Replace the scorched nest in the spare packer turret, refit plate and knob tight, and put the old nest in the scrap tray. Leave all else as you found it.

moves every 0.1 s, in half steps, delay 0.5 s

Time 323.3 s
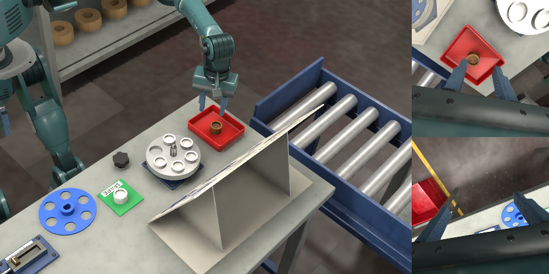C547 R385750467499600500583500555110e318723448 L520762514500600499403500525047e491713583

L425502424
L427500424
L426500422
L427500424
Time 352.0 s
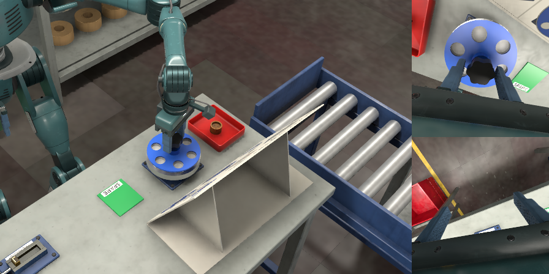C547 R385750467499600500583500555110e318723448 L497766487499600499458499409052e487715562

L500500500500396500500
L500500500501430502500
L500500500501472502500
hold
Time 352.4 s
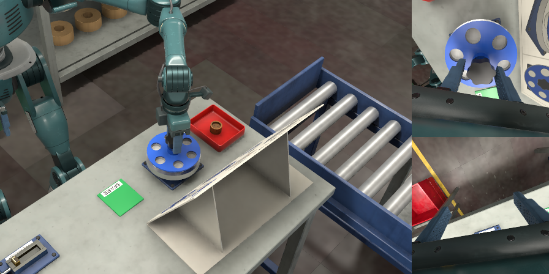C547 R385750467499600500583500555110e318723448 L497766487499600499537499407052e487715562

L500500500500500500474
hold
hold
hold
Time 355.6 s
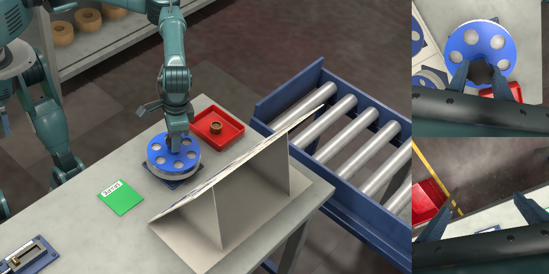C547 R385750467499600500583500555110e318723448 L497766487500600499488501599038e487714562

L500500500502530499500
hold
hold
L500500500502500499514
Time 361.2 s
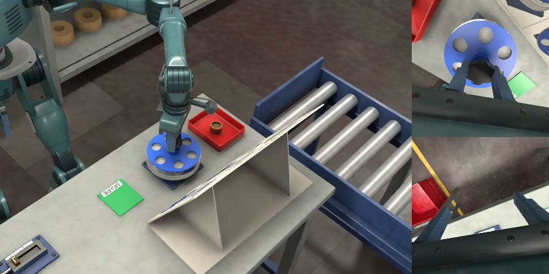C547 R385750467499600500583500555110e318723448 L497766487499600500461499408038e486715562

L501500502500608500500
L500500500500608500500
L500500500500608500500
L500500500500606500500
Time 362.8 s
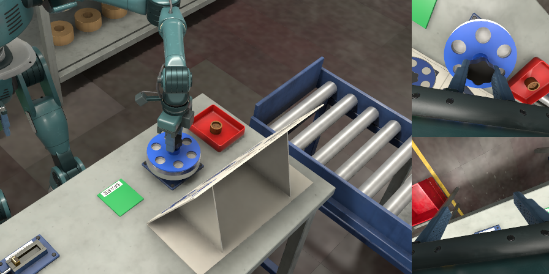C547 R385750467499600500583500555110e318723448 L497766487500600499547501588038e487715562

hold
L500500500500500500514
hold
hold
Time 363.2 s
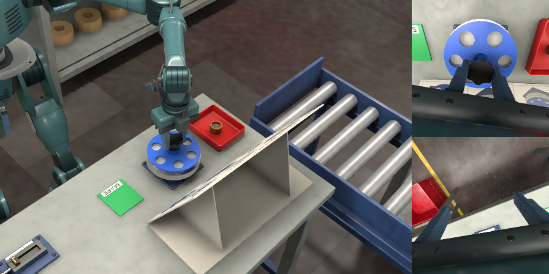C547 R385750467499600500583500555110e318723448 L497766487500600499584501554038e487715562

hold
L500500500501496502500
L500500500501464502500
L500500500502422499500
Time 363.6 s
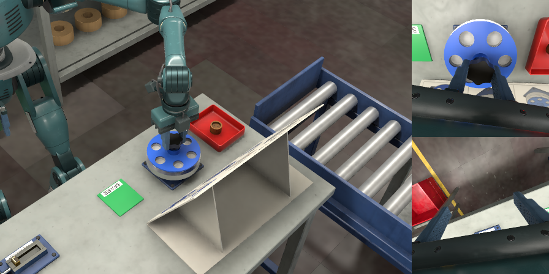C547 R385750467499600500583500555110e318723448 L497766487500600499584501554041e487714562

L500500500502400499500
L500500500500394500500
L500500500500392500500
L500500500500394500500
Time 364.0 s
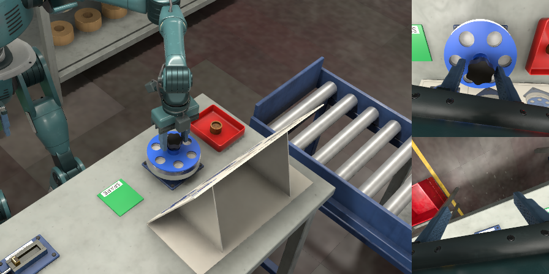C547 R385750467499600500583500555110e318723448 L497766487500600499584501555052e487714562

L498500501500394500500
L498500501500394500500
L500500500500392500500
L500502500500392500500
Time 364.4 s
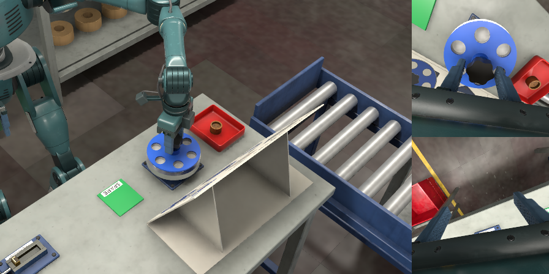C547 R385750467499600500583500555110e318723448 L497766487500600500531501595052e486714562

L500502500500394500500
L500500500500394500500
L500498500500394500500
L500500500502394499500
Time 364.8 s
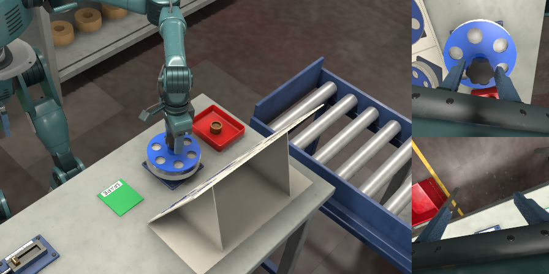C547 R385750467499600500583500555110e318723448 L497766487499600499453500588052e487714562

L500500500502394499500
L500500500500394500500
L500500500500394500500e501494502
L500500500500394500500
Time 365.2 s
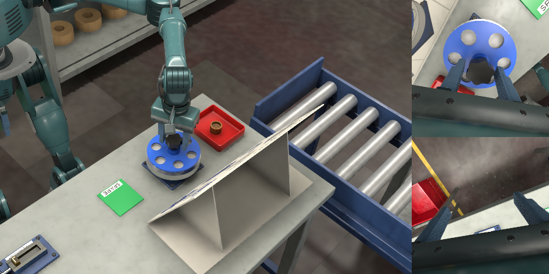C547 R385750467499600500583500555110e318723448 L497766487499600499404499527052e487715562

L500500500499394498500
L500500500500394500500
L502500499500394500500
L500500500500394500500
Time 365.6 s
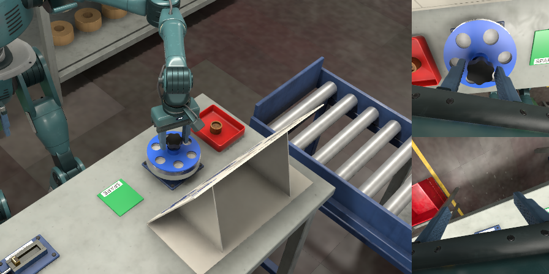C547 R385750467499600500583500555110e318723448 L497766487499600500414499449052e486716562

L500500500500394500500
L500500500500394500500
L500500500501394502500
L500500500501396502500
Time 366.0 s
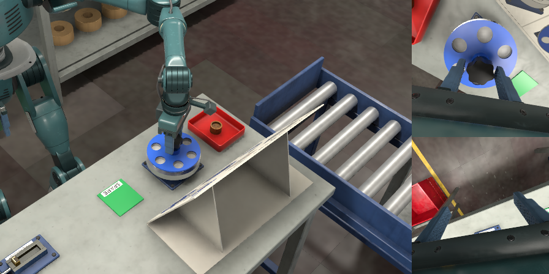C547 R385750467499600500583500555110e318723448 L497766487499600499477499403052e487715562

L500500500500430500500
L500500500500472500500
hold
L500500500502500499474
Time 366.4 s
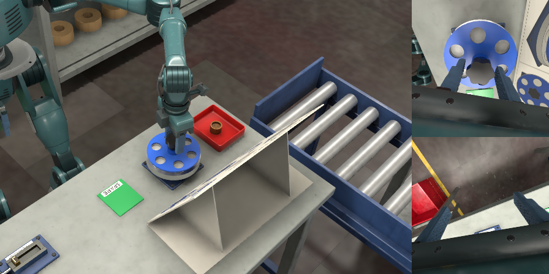C547 R385750467499600500583500555110e318723448 L497766487500600499554499416052e487716562

hold
L500500500500500500500
hold
L500500500500504500500
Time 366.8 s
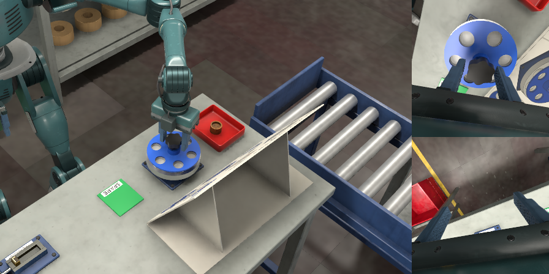C547 R385750467499600500583500555110e318723448 L497766487499600499589500454052e487716562

L500500500500538500500
L500500500500580500500
L500500500498602501500
L500500500498608501500
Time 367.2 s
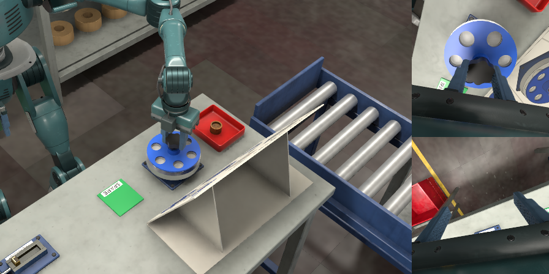C547 R385750467499600500583500555110e318723448 L497766487500600499589500454038e486716562

L500500500500610500500
L500500500500608500500
L500500500501608502500e499492504
L500500500501610502500
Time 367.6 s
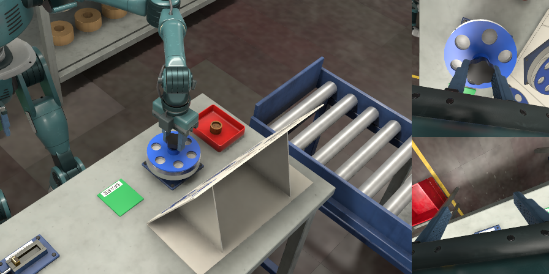C547 R385750467499600500583500555110e318723448 L497766487500600499571500430038e486716562

L500500500501610502500
L500500500501608502500
L500500500501608502500
L501500502501610502500
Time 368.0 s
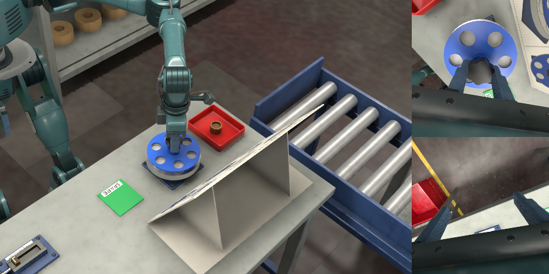C547 R385750467499600500583500555110e318723448 L497766487500600499498499400038e486716562

L501500502501610502500
L500500500500608500500
L500500500500606500500
L500500500500606500500
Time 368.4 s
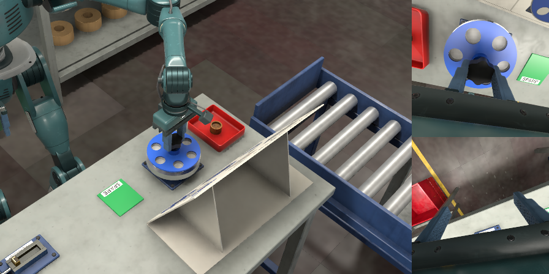C547 R385750467499600500583500555110e318723449 L497766487500600499425499433038e486715562

L500500500500602500500
L501500502500590500500
L501500502500576500500
L500500500500564500500
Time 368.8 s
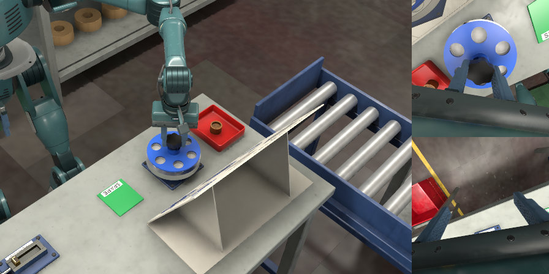C547 R385750467499600500583500555110e318723448 L497766487500600499401500510038e487715562

L500500500500552500500
L500500500500544500500
L501500502500528500500
L501500502500514500500
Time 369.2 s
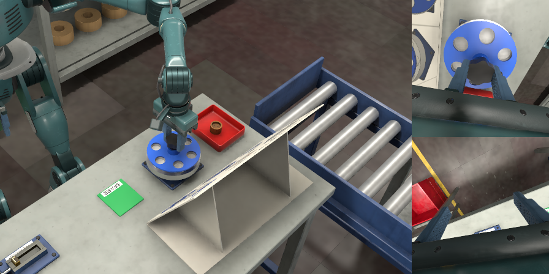C547 R385750467499600500583500555110e318723448 L497766487500600499434500575038e487715562

hold
hold
L500500500500506500516
hold
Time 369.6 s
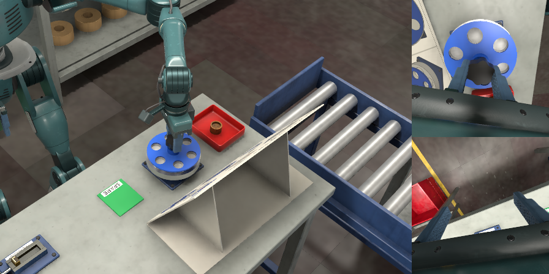C547 R385750467499600500583500555110e318723448 L497766487500600499466501594038e487715562

hold
hold
L500494500502500499506
L500476500
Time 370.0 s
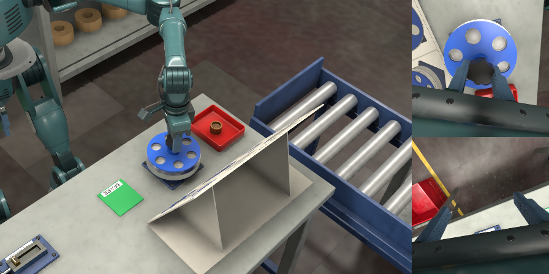C547 R385750467499600500583500555110e318723448 L497766487500600499470501595038e487715562

L498458501500500500510
L494442506
L484438520500500500510
L467450539
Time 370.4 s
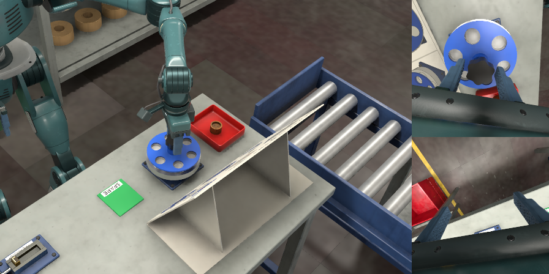C547 R385750467499600500583500555110e318723449 L497766487500600499472501596058e487715562

L455464554500500500508
L451476559e513490557
L455484554501500502504e510490552
L466488542
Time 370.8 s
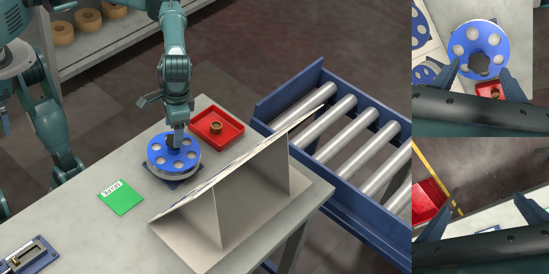C547 R385750467499600500583500555110e318723448 L496756488500600499472501596074e487711562

L477494525
L489498510
L497500503
hold
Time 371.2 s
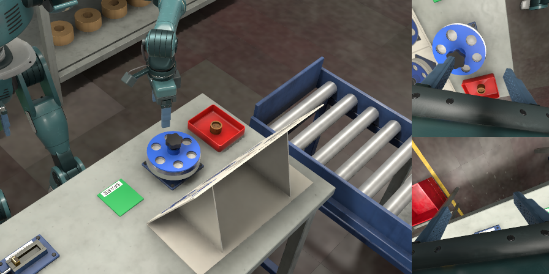C547 R385750467499600501583500555110e318723449 L486749500501600499472501596090e490708573

hold
hold
hold
hold
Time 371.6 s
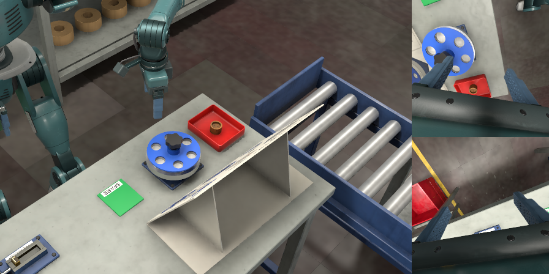C547 R385750467499600500583500555110e318723448 L482747504500600499472501596090e490708578

hold
hold
hold
hold
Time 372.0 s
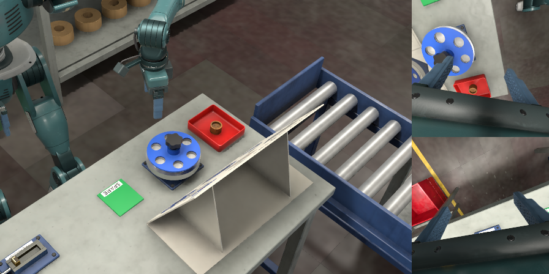C547 R385750467499600500583500555110e318723448 L482747505500600500472500596090e490708578

hold
hold
hold
hold
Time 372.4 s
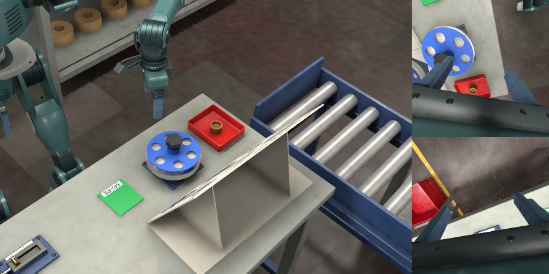C547 R385750467499600500583500555110e318723448 L482747505500600500472500596090e490708578

done
